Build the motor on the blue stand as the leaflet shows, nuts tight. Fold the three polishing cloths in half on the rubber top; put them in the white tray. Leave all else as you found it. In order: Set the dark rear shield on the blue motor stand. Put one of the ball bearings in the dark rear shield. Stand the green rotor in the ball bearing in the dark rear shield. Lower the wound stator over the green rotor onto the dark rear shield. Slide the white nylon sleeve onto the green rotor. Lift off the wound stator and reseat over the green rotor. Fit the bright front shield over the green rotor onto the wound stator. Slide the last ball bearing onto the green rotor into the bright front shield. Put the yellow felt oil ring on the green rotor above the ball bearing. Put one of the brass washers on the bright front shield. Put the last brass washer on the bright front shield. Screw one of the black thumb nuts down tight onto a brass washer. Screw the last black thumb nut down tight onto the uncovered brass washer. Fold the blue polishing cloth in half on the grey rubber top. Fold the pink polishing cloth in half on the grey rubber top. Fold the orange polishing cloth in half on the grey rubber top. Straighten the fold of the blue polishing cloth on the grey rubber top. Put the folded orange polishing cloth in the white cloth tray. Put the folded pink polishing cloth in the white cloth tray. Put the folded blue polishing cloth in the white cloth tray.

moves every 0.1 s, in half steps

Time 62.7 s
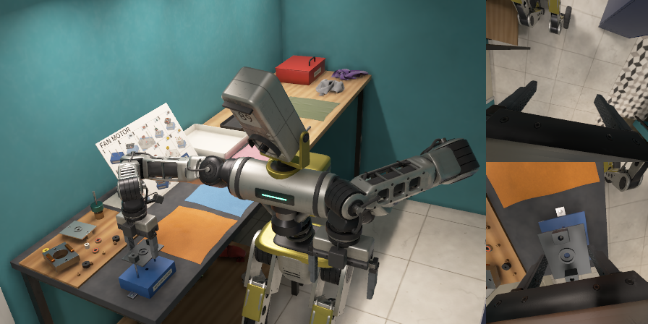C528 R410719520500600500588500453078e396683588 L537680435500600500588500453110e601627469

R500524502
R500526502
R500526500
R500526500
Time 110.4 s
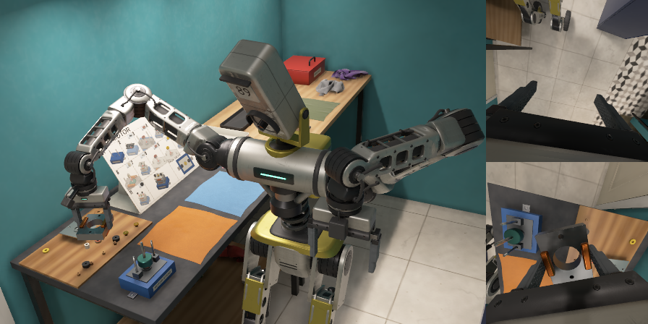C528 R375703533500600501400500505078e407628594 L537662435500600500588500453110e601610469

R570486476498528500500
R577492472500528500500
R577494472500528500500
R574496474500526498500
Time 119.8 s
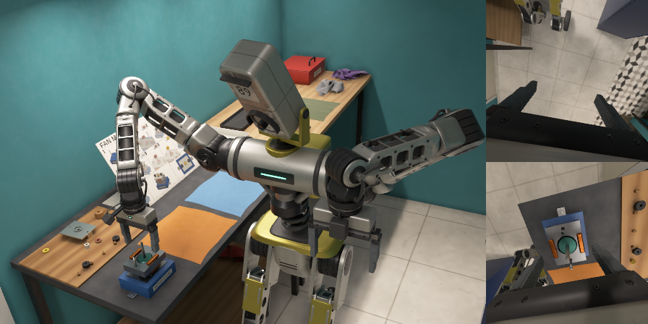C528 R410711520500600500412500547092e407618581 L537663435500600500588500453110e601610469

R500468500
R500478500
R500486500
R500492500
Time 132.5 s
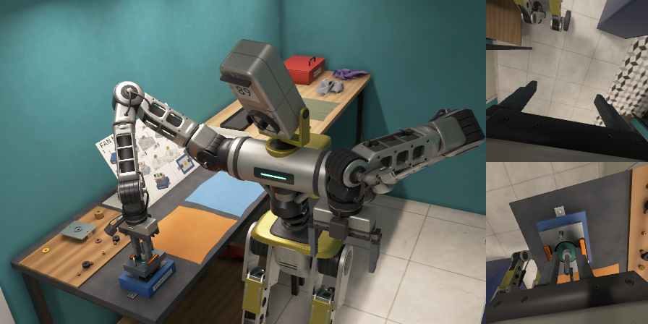C528 R410721520500600500412500547030e405619575 L537663435500600500588500453110e601610469

R500500500500500500504
hold
hold
R500498500
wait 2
R500492500500500500505
R500484500500500500512
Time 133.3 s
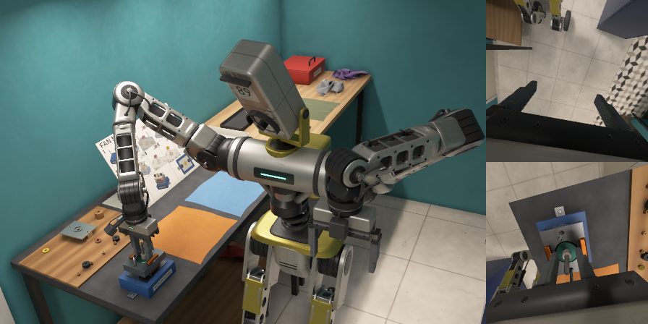C528 R410721520500600500412500547033e405619575 L537663435500600500588500453110e601610469

R500474500
R500466500500500500518
R500458500
R500454498500500500523
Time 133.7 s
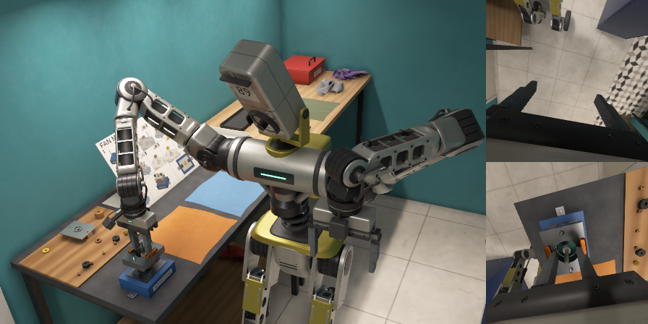C528 R410714520500600500412500547035e407617579 L537662435500600500588500453110e601610469

R500458498
R500466500500500500525
R500476500
R500484500
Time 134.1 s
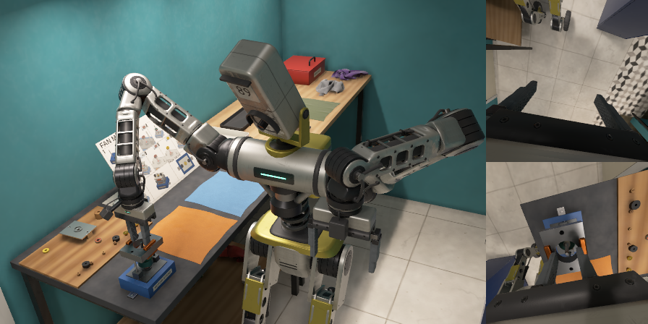C528 R410708520501600500412500548036e410616582 L537662435500600500588500453110e601610469

hold
hold
hold
hold
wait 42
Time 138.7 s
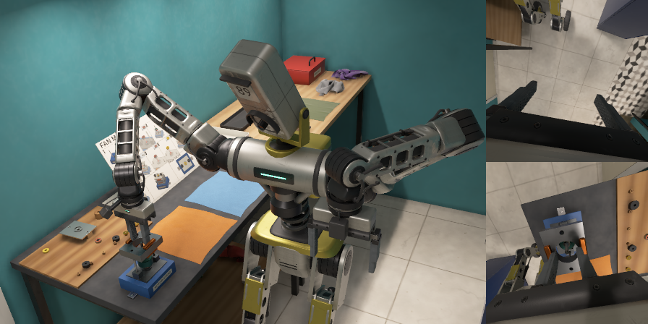C528 R410707520500600500412500547036e410615582 L537663435500600500588500453110e601610469

R492496505500496502500
R483494513500490502500
R474494522500484500500
R464494527500480500500
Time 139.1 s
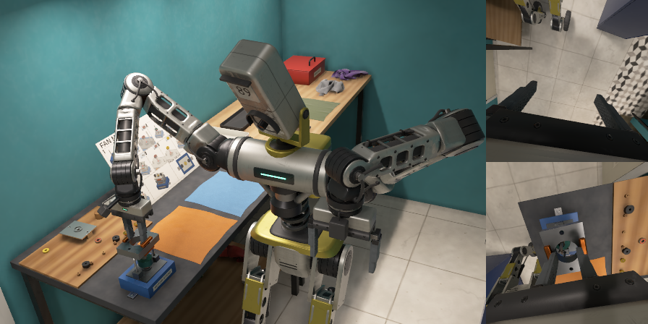C528 R407707523500600500409500541036e410617586 L537663435500600500588500453110e601610469

R453494536500474500500
R446494542500470500500e513512541
R442494545500468500500
R430496550502468504527
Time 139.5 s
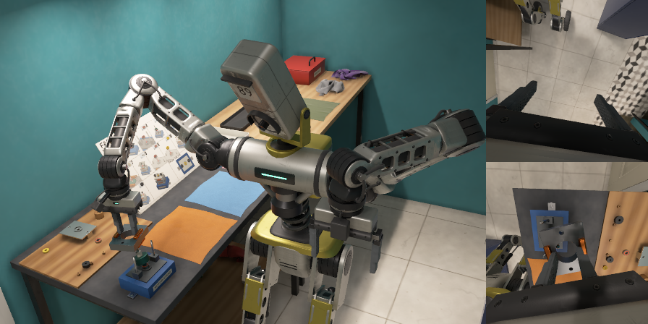C528 R398706530504600498402504520036e412621595 L538663435500600500588500453110e601610469

R419502554503468508500
R417508557507470513531
R413510561507472517500
R448508544503468508533
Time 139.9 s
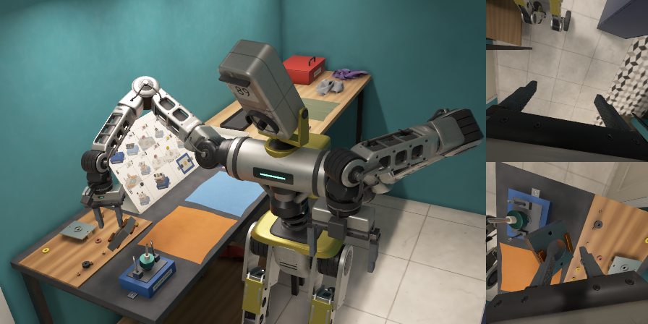C528 R383707541502600498400502495063e413625601 L536662435500600500588500453110e601610469

R459504539503468506500
R457510541504468502503
R453514540502468500500
R455512538500466500504
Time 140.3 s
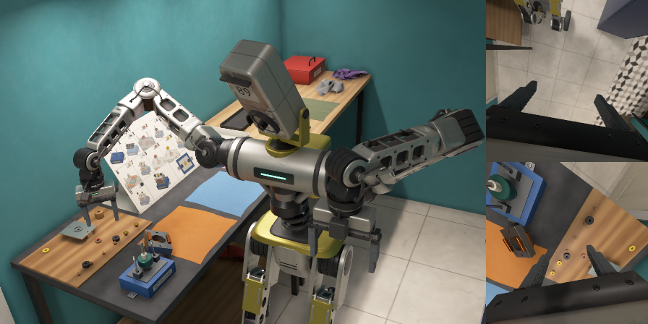C528 R374709549501600500404500471073e413627603 L537663435500600500588500453110e601610469

R457510539500466502500
R457512539500466502503
R455512540502466500500
R455510540502468500504
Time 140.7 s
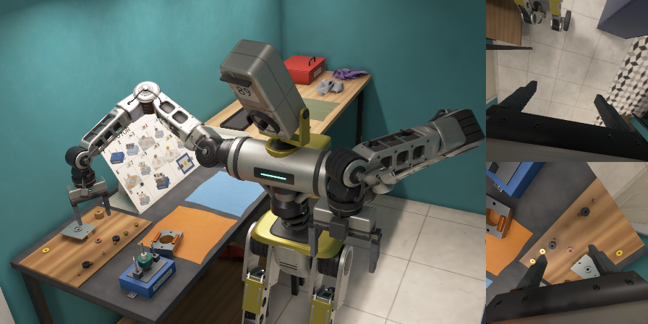C528 R364711558500600500415500447080e412631605 L537663435500600500588500453110e601610469

R457510539500468500500
R457512539500466500503
R457512539500466500500
R457510537500468502503
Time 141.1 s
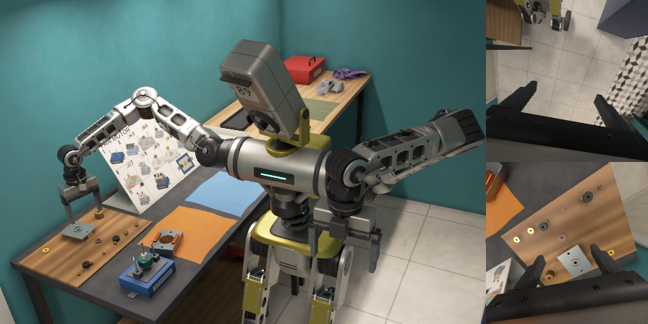C528 R355714566501600500431500428087e410635605 L537663435500600500588500453110e601610469

R457508535500470502500
R461510535502470500503
R463514533502472500500
R466518529500474500500
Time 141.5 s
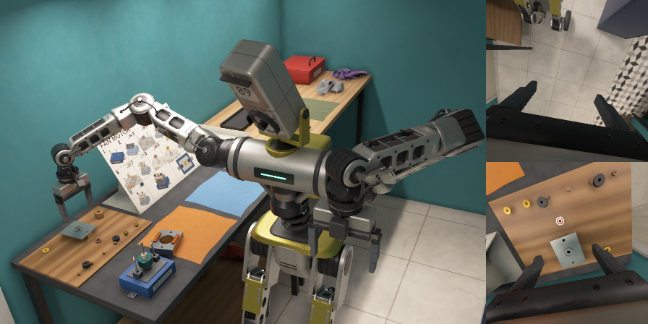C528 R347716573500600500447500415093e408640604 L537663435500600500588500453110e601610469

R470528526500480500500
R474542520500486502500
R483550513500492502500
R492550505
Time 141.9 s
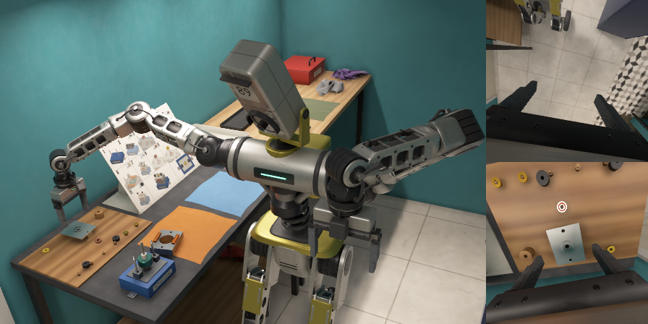C528 R340725578500600499459500409093e404646602 L537663435500600500588500453110e601610469

R496544504
R496540502
R498534500
R500528500
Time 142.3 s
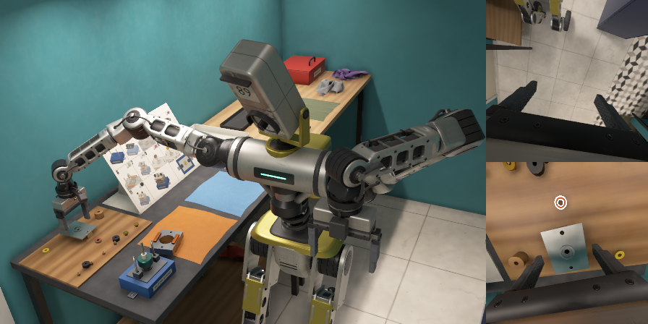C528 R340734579500600500459500409093e402650600 L537663435500600500588500453110e601610469

R500524500
R500520500
R500512500
R500506500
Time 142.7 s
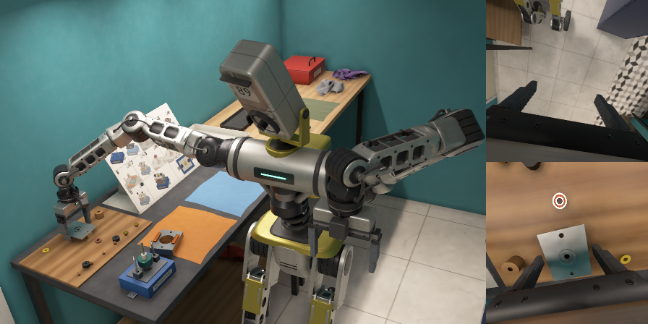C528 R340738579500600500459500409093e402652599 L537663435500600500588500453110e601610469

R500504500
hold
hold
hold
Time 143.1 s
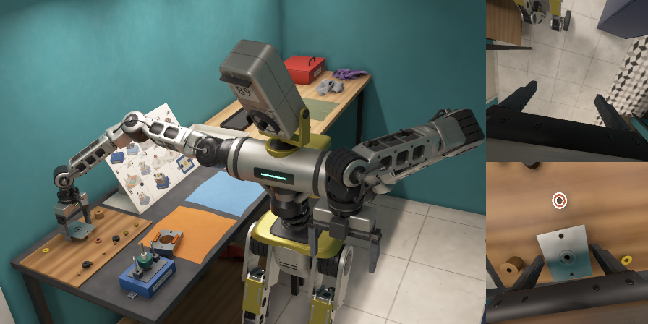C528 R340738579500600500459500409093e402652599 L537663435500600500588500453110e601610469

R500486500
R500470500
R500454500
R500444500
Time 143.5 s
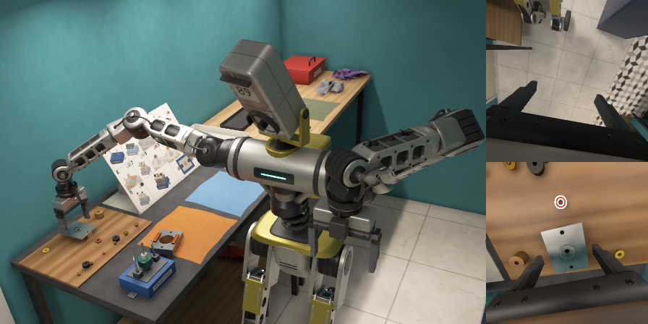C528 R340731579500600500459500409093e403649600 L537663435500600500588500453110e601610469

R506428497500502500500
R515420491500508500500
R534428481500518500500
R551446470500526498500
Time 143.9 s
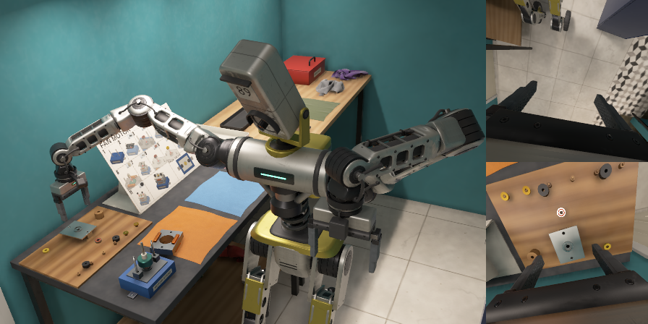C528 R345715576499600500451500413093e407641604 L537663435500600500588500453110e601610469

R557464465500532498500
R559476465500534500500
R559480463500534500500
R561480463500532498500e523472510
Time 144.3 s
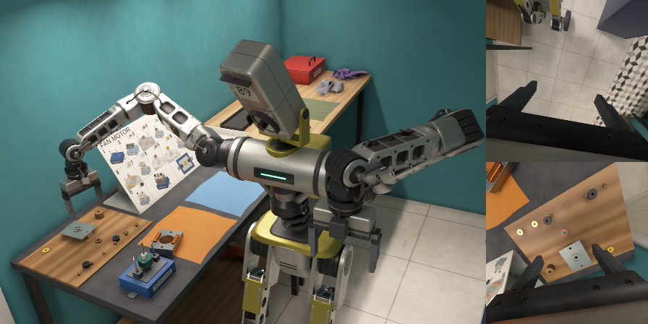C528 R358710568499600501431500428093e413631606 L537663435500600500588500453110e601610469

R561480463498532498500
R559480463498534500500
R561480463500534500500
R561482463500534498500
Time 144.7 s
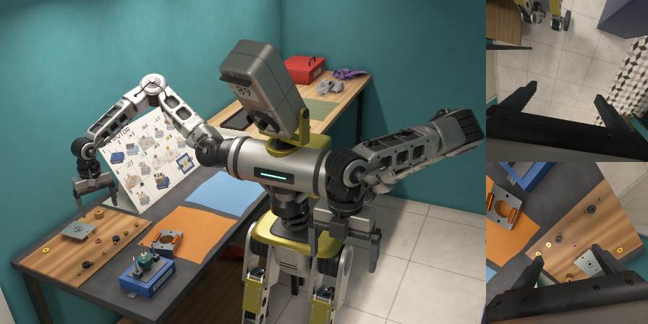C528 R371705560499600500415500447093e418625607 L537663435500600500588500453110e601610469

R559486465498534498500
R557490465498532500500
R557494465500532500500
R557498465500534498500
